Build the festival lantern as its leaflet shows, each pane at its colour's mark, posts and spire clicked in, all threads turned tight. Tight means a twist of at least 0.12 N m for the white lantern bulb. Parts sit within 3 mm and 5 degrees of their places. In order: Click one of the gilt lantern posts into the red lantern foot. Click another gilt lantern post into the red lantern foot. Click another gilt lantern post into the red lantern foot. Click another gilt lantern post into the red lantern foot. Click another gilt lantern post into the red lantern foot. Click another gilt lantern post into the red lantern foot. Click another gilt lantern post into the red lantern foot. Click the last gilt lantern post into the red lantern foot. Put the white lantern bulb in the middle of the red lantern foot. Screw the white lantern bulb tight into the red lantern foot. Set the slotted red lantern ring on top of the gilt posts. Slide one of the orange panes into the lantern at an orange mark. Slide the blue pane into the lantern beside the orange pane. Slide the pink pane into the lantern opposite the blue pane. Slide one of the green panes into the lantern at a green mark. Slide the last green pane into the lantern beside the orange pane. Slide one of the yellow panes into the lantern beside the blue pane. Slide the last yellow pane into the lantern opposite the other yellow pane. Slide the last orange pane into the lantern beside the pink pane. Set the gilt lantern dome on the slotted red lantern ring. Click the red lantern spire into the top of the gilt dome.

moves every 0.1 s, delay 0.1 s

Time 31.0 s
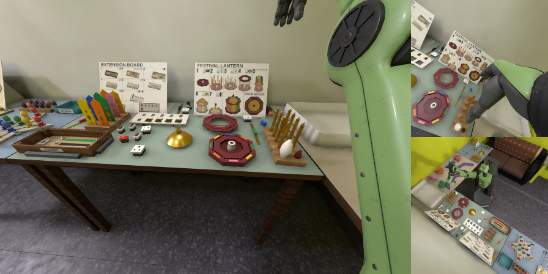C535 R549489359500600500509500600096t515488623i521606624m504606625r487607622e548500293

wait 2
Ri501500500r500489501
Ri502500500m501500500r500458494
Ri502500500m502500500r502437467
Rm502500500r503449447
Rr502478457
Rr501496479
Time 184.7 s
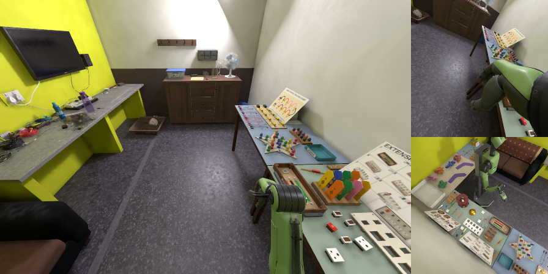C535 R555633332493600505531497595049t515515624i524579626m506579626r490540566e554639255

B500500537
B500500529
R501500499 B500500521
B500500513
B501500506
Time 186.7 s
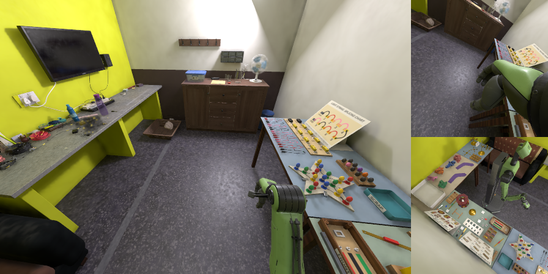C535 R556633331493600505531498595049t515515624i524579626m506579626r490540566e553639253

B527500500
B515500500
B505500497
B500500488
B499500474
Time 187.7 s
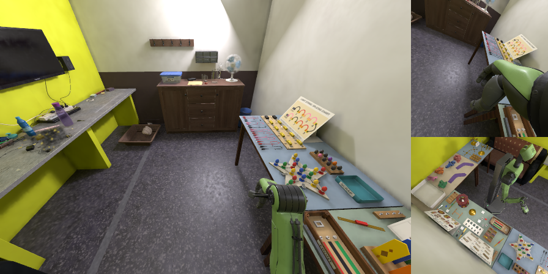C535 R556633331493600505531497595049t515515624i524579626m506579626r490540566e553639257

B500500420
B500500420
B500500423
B500500428
B500500437
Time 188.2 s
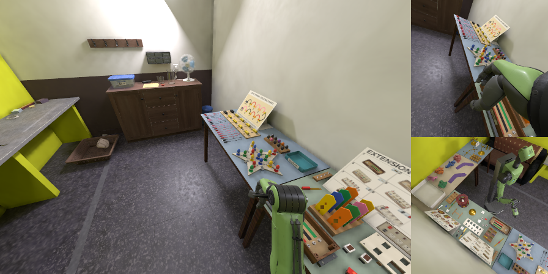C535 R556633331493600505532498595049t515515624i524579626m506579626r490540566e553639257

B500500447
B500500459
B500500472
B500500487
R499500501500499500500
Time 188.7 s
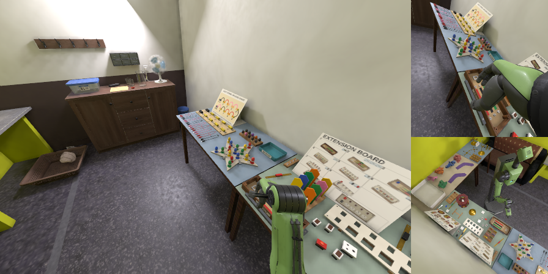C535 R556633331493600505532497595049t515515624i524579626m506579626r490540566e553639256

hold
hold
R500500500500500500500
hold
hold
R510502504499505501500
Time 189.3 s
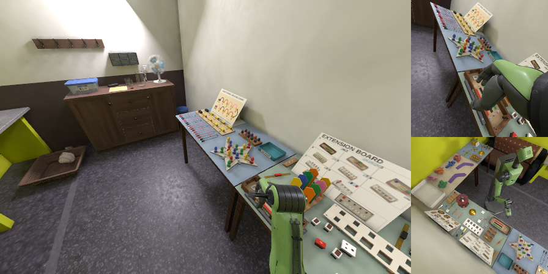C535 R556633331493600505531497595049t515515624i524579626m506579626r490540566e553639256

R523503509497511501500
R539501517497517500500
R550497523497520499500
R557493526498521498500
R560489525499520497500
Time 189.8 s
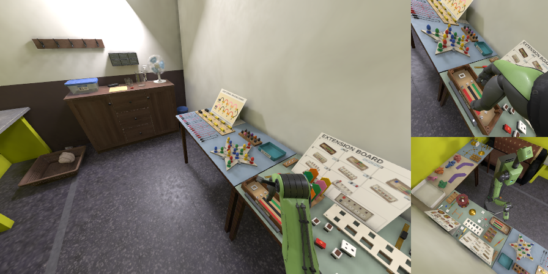C535 R572633339493600502554502584050t515515624i524579626m506579626r490540566e565635261

R562488522499518496500
R563488518499518496500
R565493512499518497500
R565499507499519497500t500504500i500496500m500495500
R559507499499517498500t500505500i500495500
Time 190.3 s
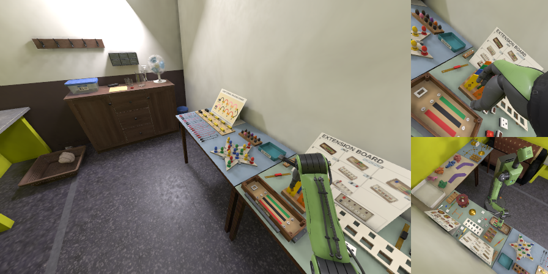C535 R604629349499600501578500562049t515515624i524579626m506579626r490540566e583622271

R550511494499515498500t500509500i500491500m500491500
R536511492499511498500t500511500i500487500m500487500
R523507493500507499500t500511500i500489500
R511504495500504499500t500504500i500494500m500494500
Rt500504500i500497500m500497500
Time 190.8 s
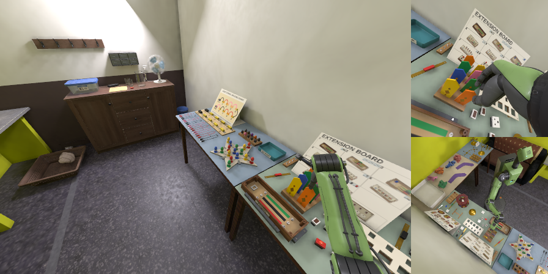C535 R623633347501600499590500544021t515528625i524564626m506564626r490540566e592617270

Rt500501499i500498499m500498499
Rt500507498i499495499m500495498r500500498
R500501500t500502500i499500500m501500500r500499500
R501507502499500501500i500501501m500501501r500500501
R502513505498499502500t500499501r500500501
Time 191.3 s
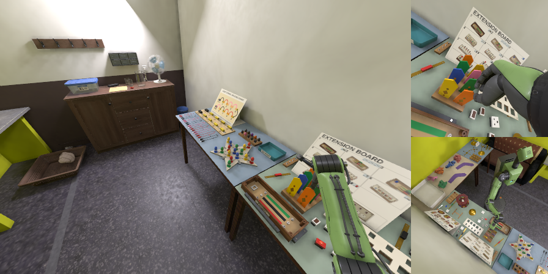C535 R624634347501600499590499544013t515533624i523561625m506561625r490540565e593617269

R502518505498499502500i501500500
R501519503i500499500m500499500
R500518501500500501500t500501500
R500513500t500504500i500495500m500495500
R500508500t500505500i500494500m500494500
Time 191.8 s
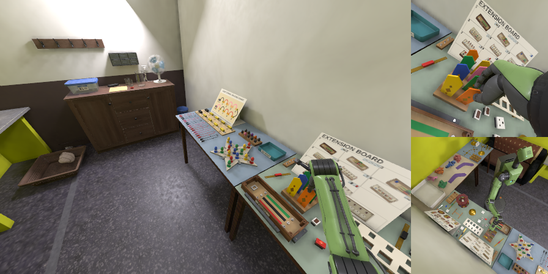C535 R625642348498600497589503545014t515532624i524561626m506561626r490540566e591618269

Rt500505500i500493500m500494500
R499501500t500505500i500493499m500494499
Rt500504500m500495499
Rt500502499i500497499m500499499
Rt501509496i499496498m500497498r500500498
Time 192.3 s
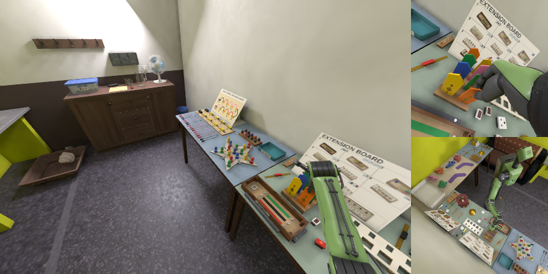C535 R625644348498600497589503545001t515537625i524553626m506553626r490540566e591618269

Rt501515494i498493497m500495497r500500497
Rt502516494m499493497r500500497
R500498500i498492497r500500497
R500492500r500500497
R500484501r500500497
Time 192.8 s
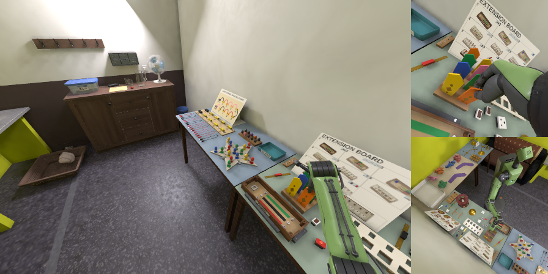C535 R625644348498600497589503545000t515538624i524552625m506553625r490540562e591618269

R499477501500500499500r500500497
R498470500
R497461499501500498500r500501497
R498454498
R499456498
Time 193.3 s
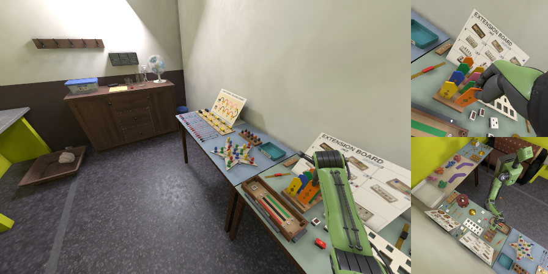C535 R624629348500600498590500545000t515538624i525552625m506553625r490541558e592615272

R499462499i497493497r500501499
R499473500
R500481500
R500491500r500501499
hold
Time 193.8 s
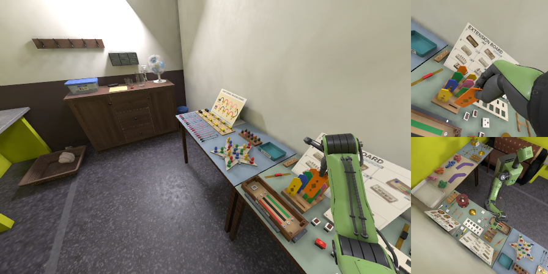C535 R624613348501600498590500544000t515538624i523552625m506553625r490542556e595608277

hold
R500500500
hold
R500498500
R500491500e500492500
R500482500e500483500
R500475500e500477500
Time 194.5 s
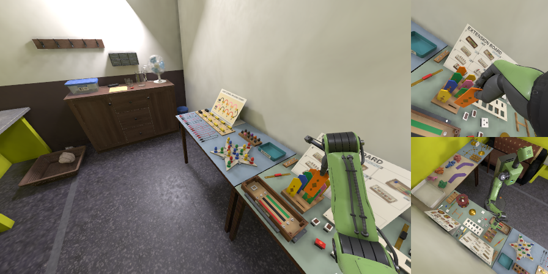C535 R624613348501600498590500544000t515538624i523552625m506553625r490543556e595609278

R499473500e500476501
R499475500e500477501
R500478500e500478500
R500484500e499481497
hold
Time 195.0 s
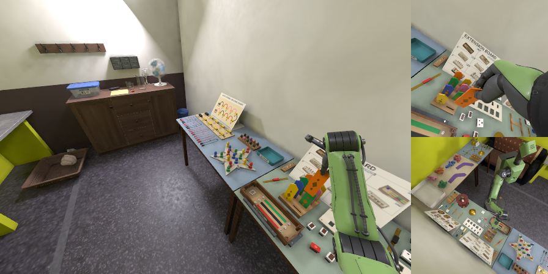C535 R624612348501600498590500545000t515538624i523552625m506553625r490543556e595608278

hold
hold
hold
hold
B500500499
B500500495
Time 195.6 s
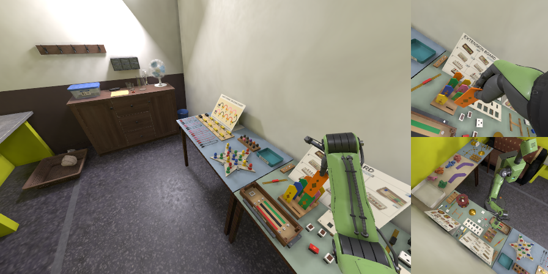C535 R624613348501600498590500544000t515539624i523553625m506553625r490543556e595608278

B500500486
B500500475
B500500464
R501499499 B500500454
B500500445
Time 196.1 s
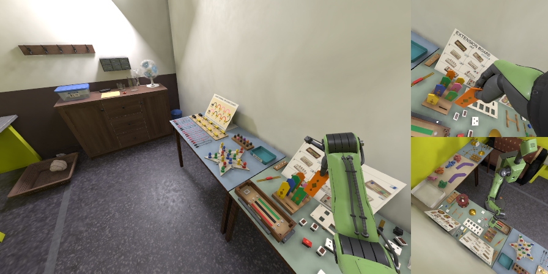C535 R624613348501600498590500544000t515539624i523552625m506553625r490543556e595608278

R500499499 B500500437
R500500499 B500500430
B500500425
R501500499 B500500420
B500500417
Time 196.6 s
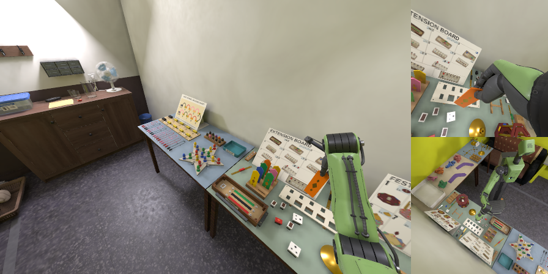C535 R624613348501600498590500544000t515539624i523553625m506553625r490543556e595608278

R500499499500500500500 B500500415
B500500415
B500500415
B500500418
B500500422
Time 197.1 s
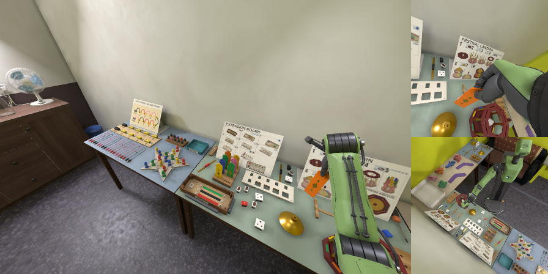C535 R624613347501600498590500544000t515539624i523553625m506553625r490543556e595608278

B500500427
B500500433
R499500500 B500500441
Rt501514495m500493496 B500500449
B500500458
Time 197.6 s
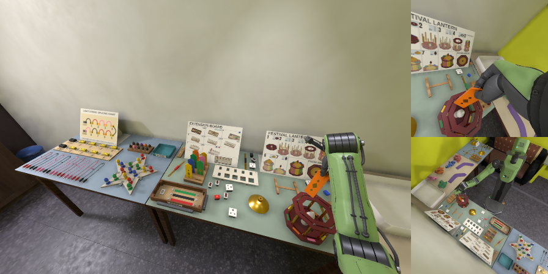C535 R624613348501600498590500544000t515539624i523553625m506553625r490543556e595608278

B500500468
R499500500 B500500479
R499500501 B500500489
hold
R499499501
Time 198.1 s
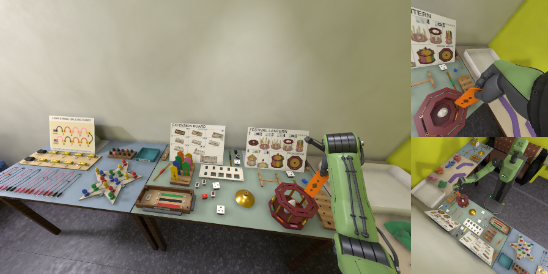C535 R624613348501600498590500544000t515538624i523552625m506553625r490543556e595608278

hold
hold
R502501507500497499500
R505503515501494498500
R507506525502490497500
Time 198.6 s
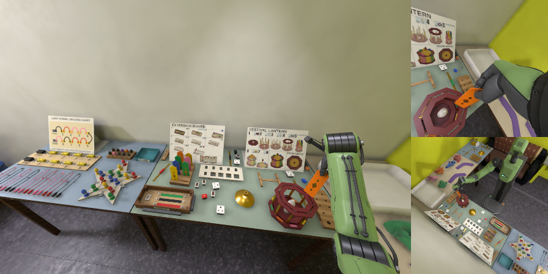C535 R624613349501600498589500546000t515538624i523552625m506553625r490543556e594608278

R508510530502488496500
R506515525501490497500
R504518516501493498500
R501517507
R500515502501499499500
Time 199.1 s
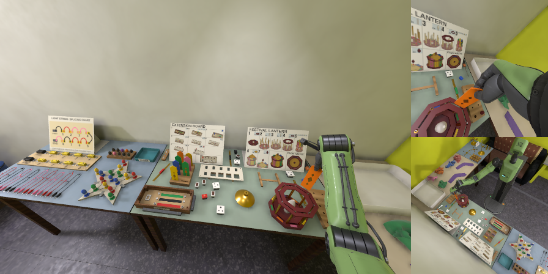C535 R628619360506600500580495560000t515538624i523552625m506553625r490543556e592607281

R500508500
hold
hold
hold
R500500499
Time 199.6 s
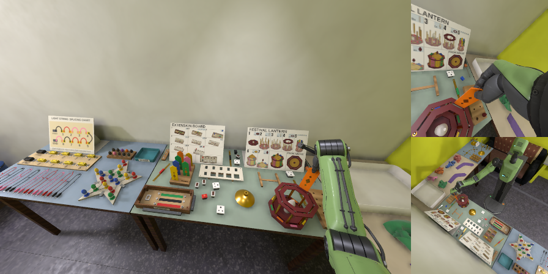C535 R628623361506600501580494560000t515538624i523552625m506553625r490543556e591609280

hold
R499502499501500499500
R497504499501499499500
R498506499501499499500
R500507500
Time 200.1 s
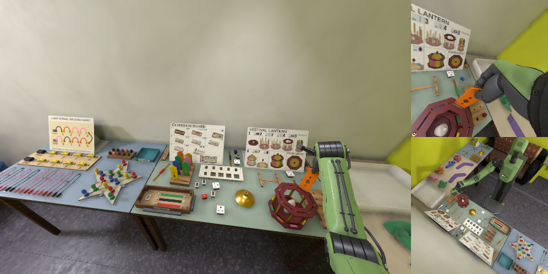C535 R627624361507600502579493561000t515538624i523552625m506553625r490543556e591610279

R501507501
R501508500
R500509500
R500510499
R500510500
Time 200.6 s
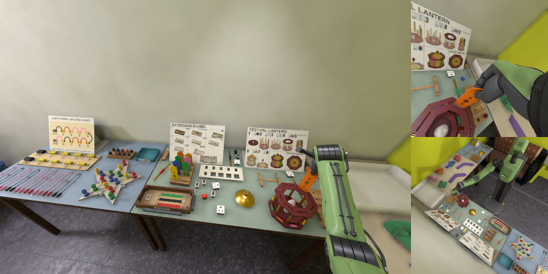C535 R628627361508600504579492561000t514539624i523552625m506553625r490543556e592611278

hold
hold
R500505500
R499500500
R499496501
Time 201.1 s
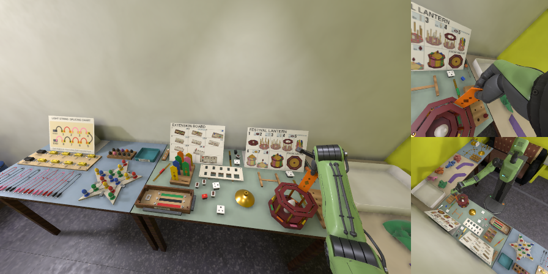C535 R628627361508600504579492561000t514539624i523552625m506553625r490543556e592611278

R499493501t503515495i499494498m500494497
R499493500
R499495499
R500498499
hold
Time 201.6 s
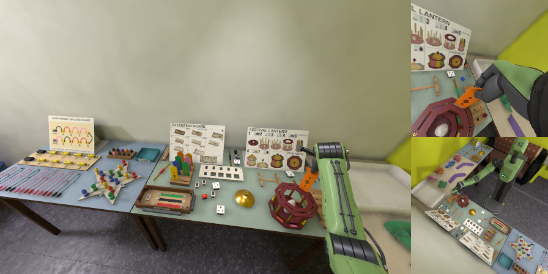C535 R627625361507600503579492561000t515539624i524553626m507553625r490543556e591611279

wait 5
R499500500
hold
hold
R499499501
hold
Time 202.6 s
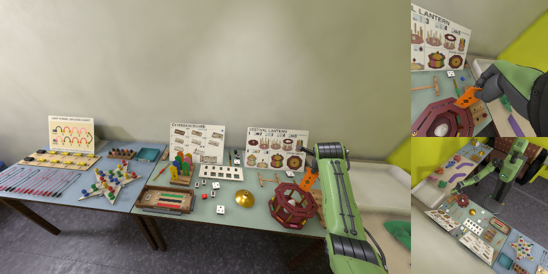C535 R627625361507600503579492561000t516539624i524553626m507553625r490543556e591611278

hold
R499500499501500500500
R499501499502500499500
R500502499
R501504500
